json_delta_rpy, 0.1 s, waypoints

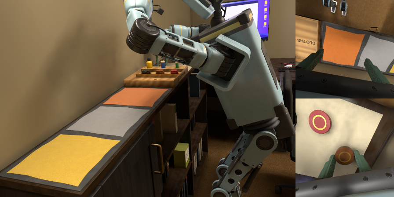R 529 -411 20, 0 -1 -100, 86 51 -1, 50. L 385 197 259, 0 0 -100, 0 100 0, 110. Base. Camera -106 1345 429, 38 -86 -33, -92 -37 -10

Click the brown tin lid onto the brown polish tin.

{"right": {"position": {"x": -5.0, "y": 1.0, "z": 47.1}, "rotation": {"roll": -0.1, "pitch": 0.4, "yaw": 0.0}, "grip": 0.37}, "left": {"position": {"x": -0.8, "y": 0.5, "z": 0.9}, "rotation": {"roll": -0.3, "pitch": 0.0, "yaw": 0.1}}, "base": {"forward": -0.4, "left": 0.2, "turn_left": 0.0}}
